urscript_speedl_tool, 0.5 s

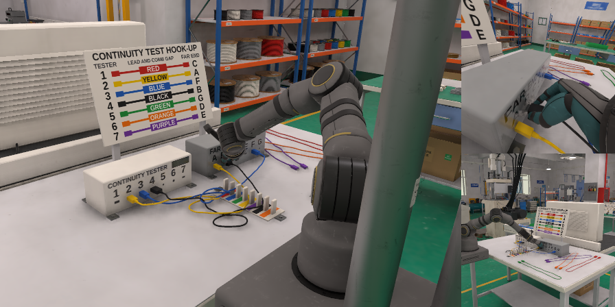R 4 485 1148, -41 80 44, 71 -3 71, 5, tips 11 28 104, 13 54 106, 6 38 53. Base. Camera 525, 1 37 93, 100 -3 0

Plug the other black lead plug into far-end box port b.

speedl(in_tool([0.013, -0.001, 0.010, 0.00, 0.00, 0.00]), a=5)
rq_move(255)
set_thumb([0.000, 0.000, 0.000])
set_index([0.000, 0.000, 0.000])
set_middle([0.000, 0.000, 0.000])
set_base([-0.001, 0.000, -0.001])
